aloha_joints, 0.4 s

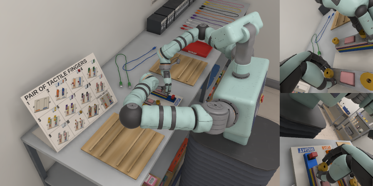R joints 85 54 -74 110 136 -72 -37, 388 -49 918, 1 0 -100, -54 84 0, 26, tips 12 20 104, 18 59 105, 3 59 106. L joints 93 58 -85 120 76 -59 68, 470 56 916, -2 1 -100, -74 67 2, 26, tips 13 -20 105, 18 -59 105, 3 -59 106. Torso joints 211. Base. Camera 11 926 1847, 36 -64 -68, -87 -50 1
[1.623, 1.019, -1.491, 2.093, 1.326, -1.021, 1.190, 0.32, 0.013, -0.020, 0.105, 0.018, -0.059, 0.105, 0.003, -0.059, 0.106, 1.476, 0.938, -1.287, 1.926, 2.381, -1.263, -0.652, 0.32, 0.012, 0.020, 0.104, 0.018, 0.059, 0.105, 0.003, 0.059, 0.106, 0.211, 0.000, 0.000, 0.000]

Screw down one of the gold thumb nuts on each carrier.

[1.681, 0.912, -1.528, 2.148, 1.279, -1.439, 1.951, 0.33, 0.013, -0.020, 0.105, 0.018, -0.059, 0.105, 0.003, -0.059, 0.106, 1.516, 0.797, -1.288, 1.753, 2.636, -1.641, -0.944, 0.33, 0.013, 0.020, 0.104, 0.018, 0.058, 0.105, 0.003, 0.059, 0.106, 0.211, 0.000, 0.000, 0.000]
